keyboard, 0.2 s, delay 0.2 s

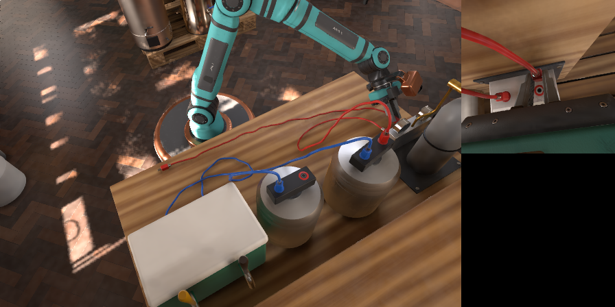R 531 856 722, 36 66 -66, 88 0 48, 16. Camera 893, -8 82 57, 100 10 0

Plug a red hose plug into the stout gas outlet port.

> r7 s5 x16
